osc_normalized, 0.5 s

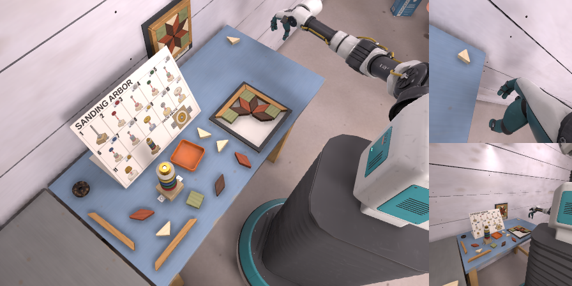R 435 -703 68, 0 -1 -100, 81 -58 0, 56, tips 15 11 125, 23 83 126, 6 82 125, -10 40 66, -21 39 59. Base. Camera 309 438 1051, 16 -45 -88, -92 -38 3

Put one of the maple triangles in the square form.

[-0.005, -0.011, -0.006, 0.000, 0.000, 0.000, -0.16, 0.000, 0.000, 0.000, 0.000, 0.000, 0.000, 0.000, 0.000, 0.000, 0.000, 0.000, 0.000, 0.000, 0.000, 0.000, -0.141, -0.461, 0.348]
